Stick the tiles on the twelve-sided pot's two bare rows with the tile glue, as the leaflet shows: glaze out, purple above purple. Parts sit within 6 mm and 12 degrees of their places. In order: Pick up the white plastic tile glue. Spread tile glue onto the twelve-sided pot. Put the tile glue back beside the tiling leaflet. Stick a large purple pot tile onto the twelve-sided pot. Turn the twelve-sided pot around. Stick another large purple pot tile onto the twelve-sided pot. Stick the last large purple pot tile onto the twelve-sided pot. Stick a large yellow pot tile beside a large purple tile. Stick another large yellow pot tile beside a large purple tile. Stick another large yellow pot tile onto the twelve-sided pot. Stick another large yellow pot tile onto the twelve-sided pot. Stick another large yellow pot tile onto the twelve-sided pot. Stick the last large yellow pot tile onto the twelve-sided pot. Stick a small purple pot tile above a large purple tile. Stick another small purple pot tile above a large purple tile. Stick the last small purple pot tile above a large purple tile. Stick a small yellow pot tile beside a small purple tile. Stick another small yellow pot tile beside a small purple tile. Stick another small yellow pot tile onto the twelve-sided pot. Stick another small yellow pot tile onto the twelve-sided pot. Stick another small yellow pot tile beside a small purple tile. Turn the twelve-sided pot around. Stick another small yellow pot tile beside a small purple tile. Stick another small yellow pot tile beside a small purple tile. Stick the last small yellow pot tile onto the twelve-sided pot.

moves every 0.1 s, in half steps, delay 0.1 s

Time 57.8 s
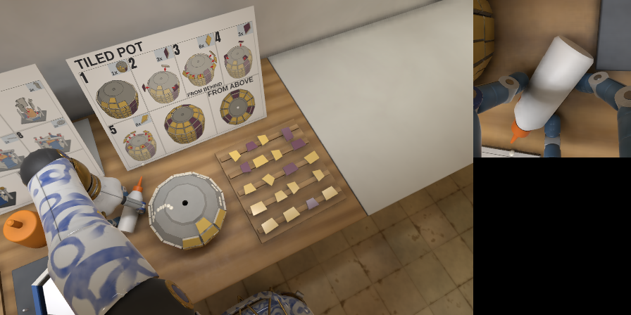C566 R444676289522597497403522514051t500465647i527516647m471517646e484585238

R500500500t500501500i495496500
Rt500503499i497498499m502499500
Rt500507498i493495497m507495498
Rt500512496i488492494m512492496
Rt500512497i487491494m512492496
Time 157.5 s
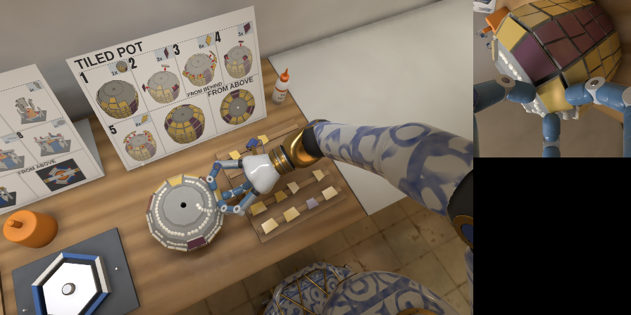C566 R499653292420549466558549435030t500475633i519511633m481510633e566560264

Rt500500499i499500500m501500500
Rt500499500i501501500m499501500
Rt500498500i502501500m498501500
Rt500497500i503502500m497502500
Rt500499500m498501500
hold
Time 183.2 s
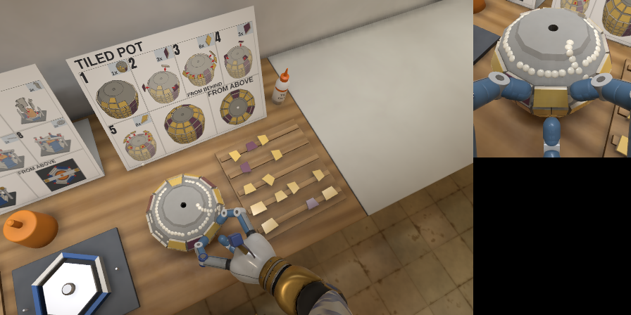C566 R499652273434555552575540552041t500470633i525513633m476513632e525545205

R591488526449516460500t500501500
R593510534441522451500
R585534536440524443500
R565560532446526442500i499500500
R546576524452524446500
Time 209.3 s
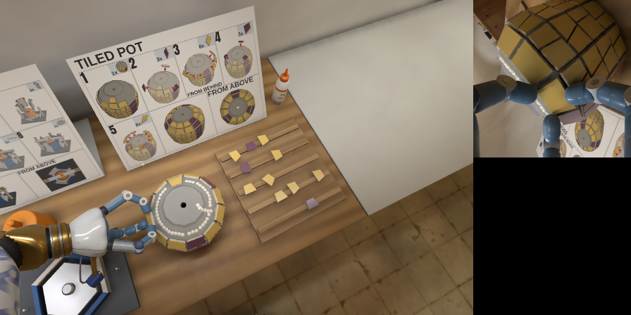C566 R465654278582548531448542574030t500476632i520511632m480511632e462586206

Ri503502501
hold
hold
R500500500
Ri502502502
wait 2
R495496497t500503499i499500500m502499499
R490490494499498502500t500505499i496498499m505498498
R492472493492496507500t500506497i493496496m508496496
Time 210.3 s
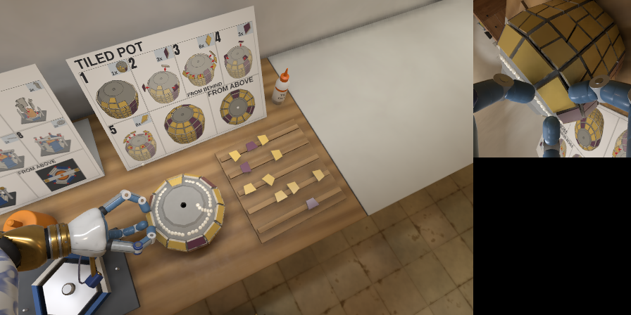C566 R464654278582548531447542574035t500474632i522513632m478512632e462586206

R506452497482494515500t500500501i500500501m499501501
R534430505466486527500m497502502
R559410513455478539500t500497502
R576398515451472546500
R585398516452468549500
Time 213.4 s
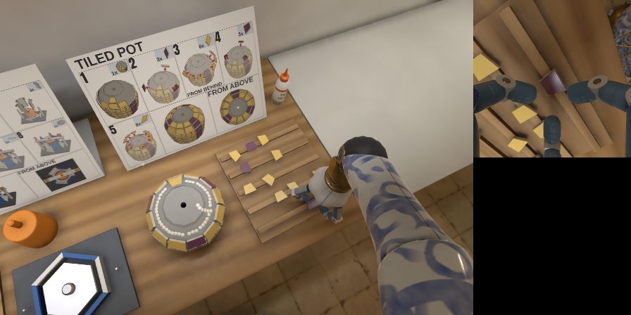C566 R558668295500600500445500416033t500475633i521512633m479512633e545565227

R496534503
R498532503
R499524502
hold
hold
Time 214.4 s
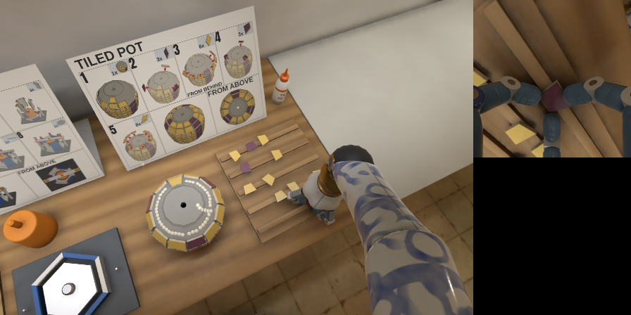C566 R558677296500600500444500417025t500480633i518510633m481510633e545568230

Rt500503500i495497500m505498500
Rt500499499i499499499m501500499
Rt500501498i496498497m504498497
Rt500503497i493497495m506497495
R500498500t500505497i493496495m508496495
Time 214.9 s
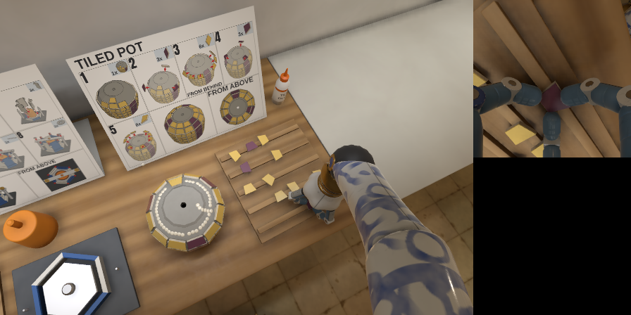C566 R558677296500600500444500417022t500480633i516509633m483509633e545568230

R500490500
R498476499500502500500t500504498i494497496m506497496
R489454499501510498500t500503498i495498497m505497497
R476432498501522498500
R458414497500540496500i495497497
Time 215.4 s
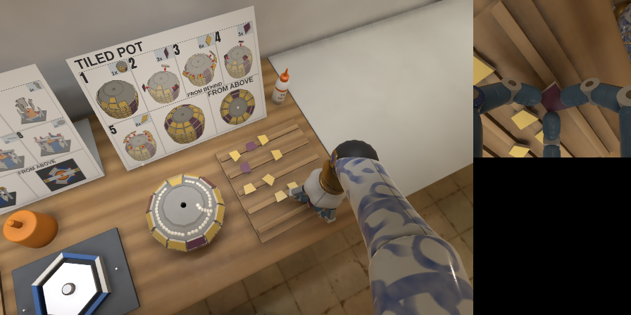C566 R556670296501600500440501420022t500480632i516509633m483509633e544566228

R446402495501556494500
R434396495502566492500t500504498i494497496m506496496
R428396494502570492500t500505497m507496495
R422406493502570492500i493496495
R413422492504570493500
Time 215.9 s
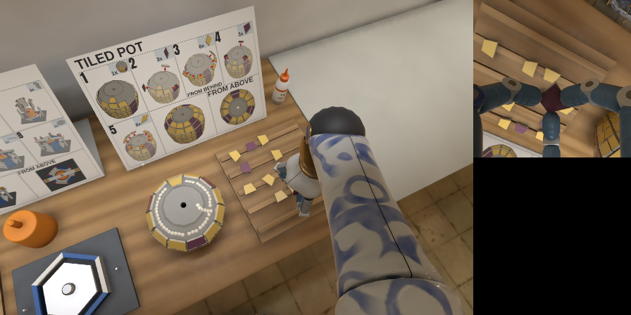C566 R542646294506600500409506458022t500480632i516509633m483509633e530555219

R396450492505570491500
R385474493507570492500
R377490490508570491500
R373496488509570492500
R371502489510570490500e421522502
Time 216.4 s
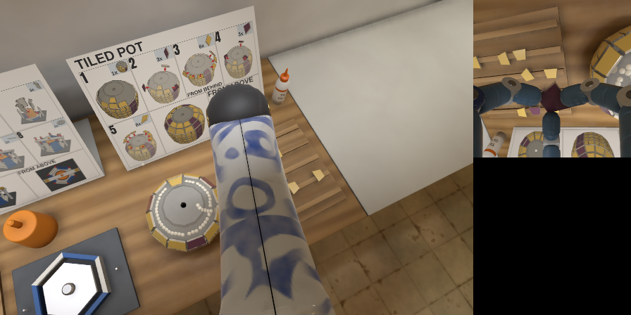C566 R511634292515599498405515528022t500480632i516509633m483509633e514552215

R373508488512568486500
R377518490513566477500
R381528491515566469500
R388540492517560461500
R399544492519552458500
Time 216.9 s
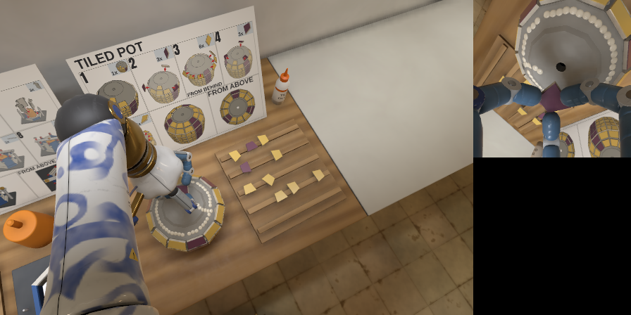C566 R479638289534594495444524579022t500480632i516509633m483509633e491564217

R426536493515540465500
R453526494511526476500
R479514497506512490500
hold
hold
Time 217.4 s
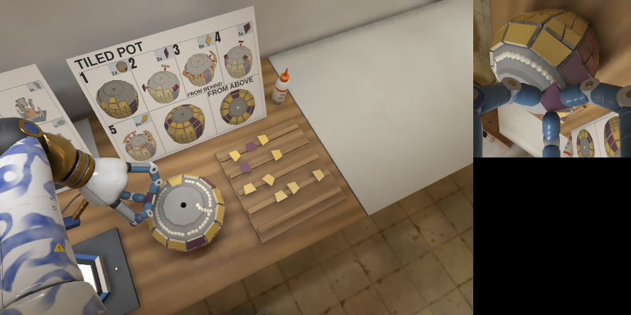C566 R465645288553584492473526593022t500480632i516509633m483509632e475588223

R503498502500500500500
R502500501
R504506500
R506514501498502499500i494496496m507495495
R511518501497502498500
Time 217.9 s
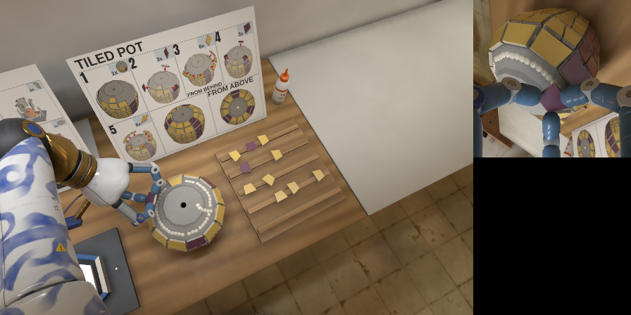C566 R466646288553584492473526593022t500480632i516509633m483509632e475588223

R513520501
R510516499
R505508498
R502504501
hold
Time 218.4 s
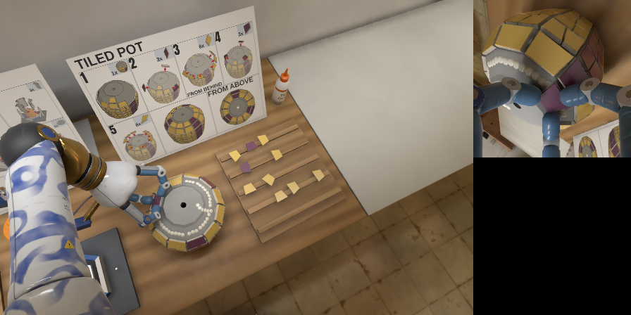C566 R468650288554584491474527593022t500480632i516508632m483509632e475589224

hold
Rt500503498i497498498m503497498
Rt500501500i499500500m501500500
Rt500499500i501501500m499501500
Rt500498500i502501500m498501500
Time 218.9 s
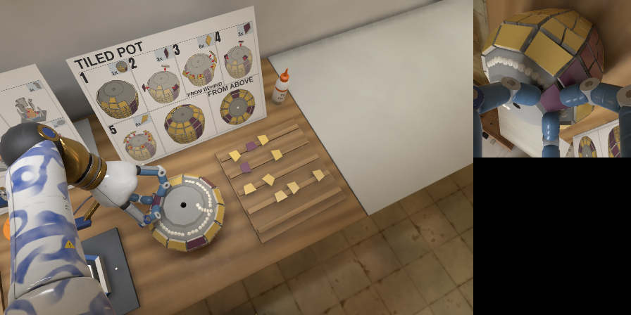C566 R468650288554584491474527593022t500479633i516508632m483508632e475589224

Rt500497500i503502500m497502500
Rt500498500m498501500
hold
Ri502501501
Ri502501501
hold
Ri502501502
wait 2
R497492501
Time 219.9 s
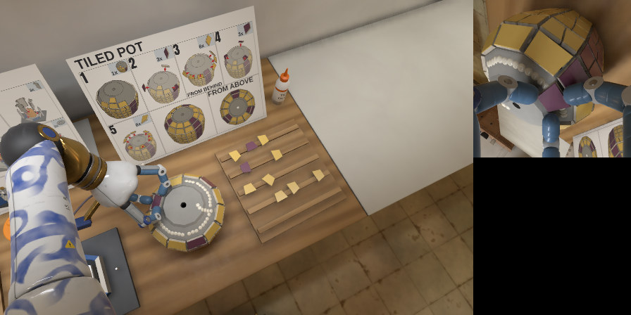C566 R468650288554584491474527593028t500477633i519510632m480510633e475589224

R494482499499502502500
R501466487501500514500i501501500
R512454470506500531500t500501500i500501499m500501500
R532448451508500548500
R545450440509500558500
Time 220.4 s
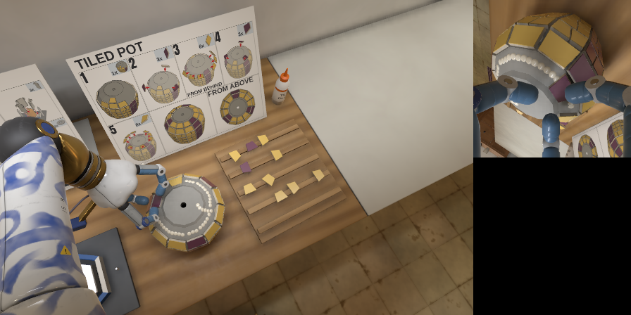C566 R468644285545589492472522593029t500477633i520511633m480510633e478577219

R545456440510500556500
R537468450507500545500
R521482471503500527500
R509492489
hold
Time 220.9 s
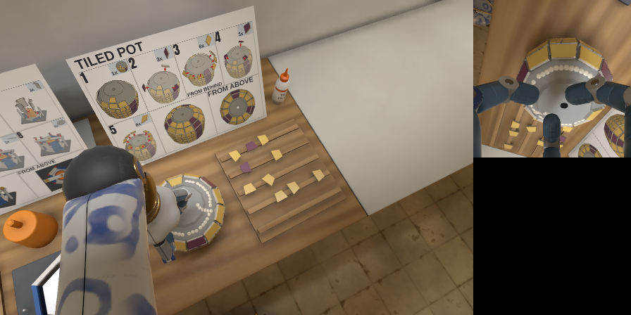C566 R476635272504600500466501594029t500478633i520511633m480511633e501547200

hold
hold
hold
hold
B501494500
B503483500
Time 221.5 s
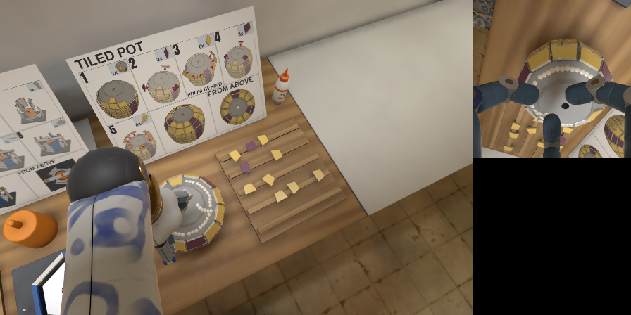C566 R476634272503600500467501594029t500478633i520511633m480511633e501547199

B505471500
B507461500
B508453500
B509445500
B510440500
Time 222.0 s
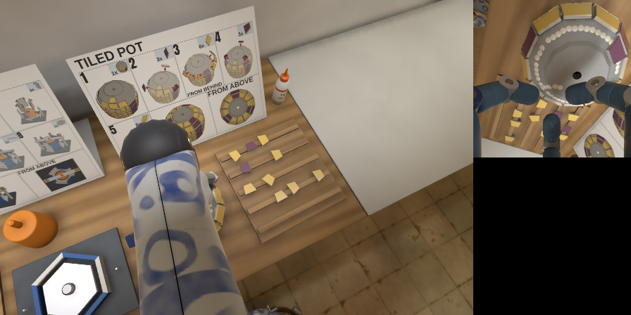C566 R489634282504600500467501594029t500478633i520511633m480511633e515547209

B511436501
B512435501
B511436500
B510440500
B509446500
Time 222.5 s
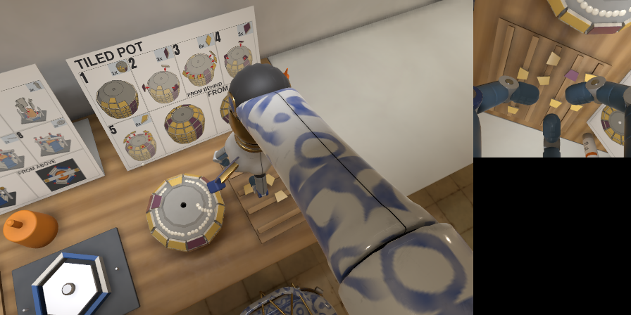C566 R514634300503600500466501594029t500478633i520511633m480511633e542547229

B508453500
B507462500
B505472500
B503484500
hold
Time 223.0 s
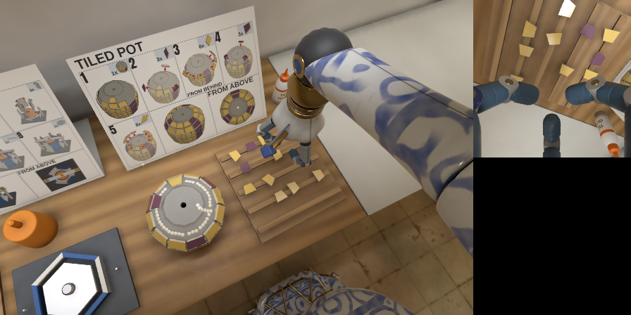C566 R535634315503600500466502594029t500478633i520511633m480511633e561547243

hold
hold
hold
hold
hold
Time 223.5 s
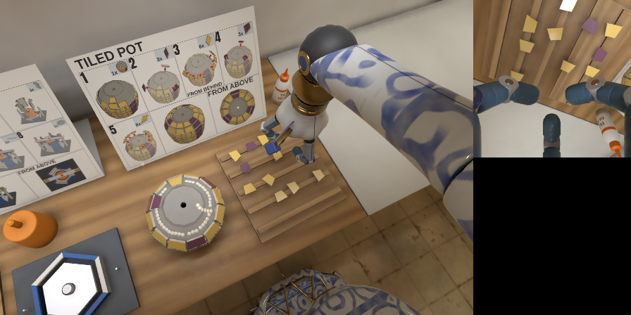C566 R537634316503600500466501594029t500478633i520511633m480511633e562547244

R493512508500498500500t500498500i501501500m499501500
R486528517500496500500
R474552529499494502500
R464570539501490503500
R455584548501488503500
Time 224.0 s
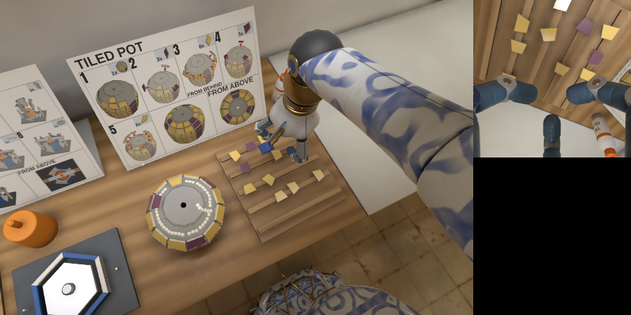C566 R534640320503600499464502593031t500476633i520512633m480512633e559551249

R451590550501486503500
R454588550502488505500
R459580544503490504500
R470560533503492504500
R479538520503494504500
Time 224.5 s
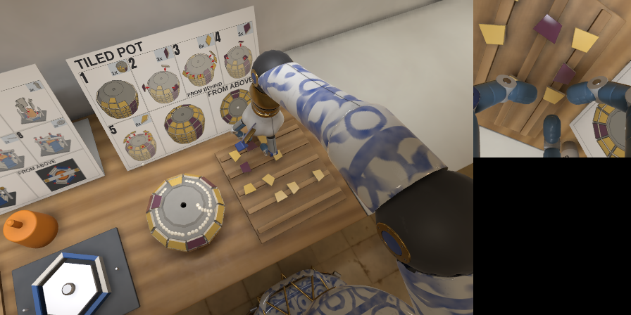C566 R522663332501600499454501589032t500476633i520512633m480512633e550568264

R490518510
R496506503502498501500
R500500500
hold
hold
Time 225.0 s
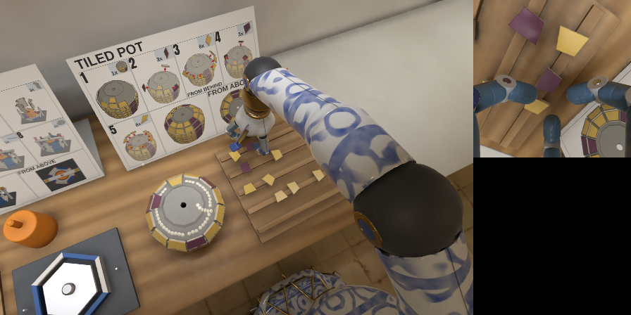C566 R520668335500600500452500588032t500476633i520512633m480512633e549572267

hold
R500508500500496500500
R500518500500494500500
R503530499500490500500
R503536499500488500500
R503532499500492500500
